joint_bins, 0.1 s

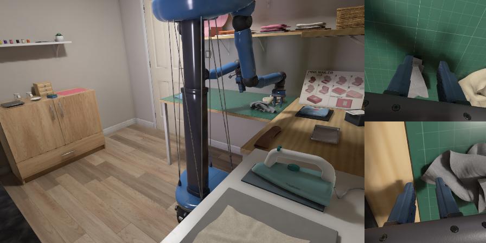R joints 18 9 84 0 -93 -24, 474 -346 857, 0 0 -100, -10 99 0, 34. L joints -30 16 90 6 -96 -60, 488 -47 942, 9 -17 -98, 100 -1 9, 40. Torso joints 787. Base. Camera -1204 -838 1380, 70 62 -36, 64 -76 -6

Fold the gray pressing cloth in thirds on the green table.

129 129 124 130 131 127 91 128 128 128 128 128 128 108 128 128 128 128
